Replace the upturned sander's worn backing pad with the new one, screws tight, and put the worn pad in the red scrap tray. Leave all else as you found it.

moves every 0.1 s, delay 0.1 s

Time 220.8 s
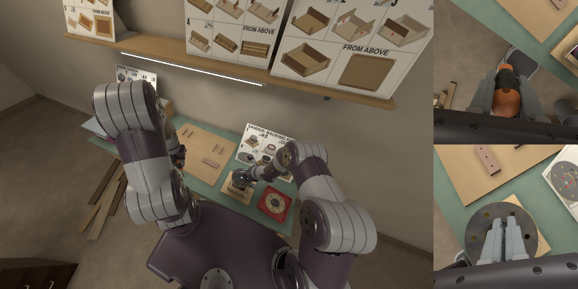C553 R539698351463582544576500565008e560584304 L456657339500600500600500499033e466541301

R501501499
R501502499
R500502498
R500502498
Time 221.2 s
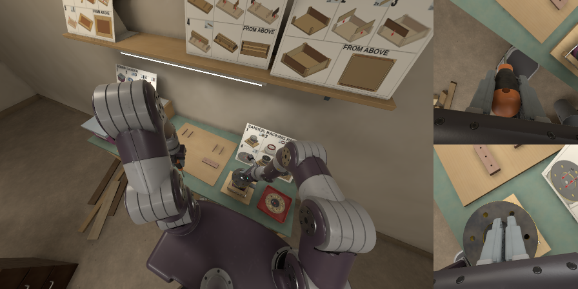C553 R539699351463582544576500565008e560585305 L456657339500600500600500499033e466541301

hold
hold
hold
R500500498
R500502498
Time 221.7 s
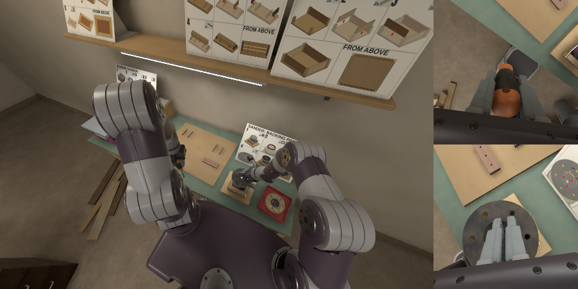C553 R539699351463582544576500565008e560585305 L456657339500600500600500499033e466541301

R500502499
R501502499
hold
R501500498500500500508
